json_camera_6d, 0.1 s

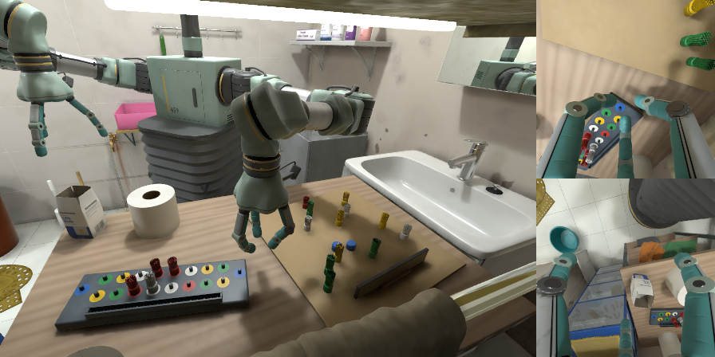R -496 -100 592, -3 88 48, 92 21 -32, 142, tips 0 -82 147, 71 41 147, -71 41 147. L -14 117 467, -3 88 48, 97 14 -21, 30, tips 0 23 146, 20 -12 147, -20 -12 146. Base. Camera 413, 3 -88 -48
{"right": {"position": [-0.496, -0.100, 0.592], "rotation": [0.384, -0.436, 0.814, 0.923, 0.209, -0.323], "gripper": 0.142, "thumb": [0.000, -0.082, 0.147], "index": [0.071, 0.041, 0.147], "middle": [-0.071, 0.041, 0.147]}, "left": {"position": [-0.014, 0.117, 0.467], "rotation": [0.249, -0.458, 0.853, 0.968, 0.143, -0.206], "gripper": 0.030, "thumb": [0.000, 0.023, 0.146], "index": [0.020, -0.012, 0.147], "middle": [-0.020, -0.012, 0.146]}, "base": [0.000, 0.000, 0.000]}

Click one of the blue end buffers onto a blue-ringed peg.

{"right": {"position": [-0.496, -0.100, 0.592], "rotation": [0.384, -0.436, 0.814, 0.923, 0.208, -0.324], "gripper": 0.142, "thumb": [0.000, -0.082, 0.147], "index": [0.071, 0.041, 0.147], "middle": [-0.071, 0.041, 0.147]}, "left": {"position": [0.049, 0.109, 0.486], "rotation": [0.429, -0.423, 0.798, 0.903, 0.228, -0.364], "gripper": 0.031, "thumb": [0.000, 0.023, 0.147], "index": [0.020, -0.012, 0.147], "middle": [-0.020, -0.012, 0.147]}, "base": [0.000, 0.000, 0.000]}
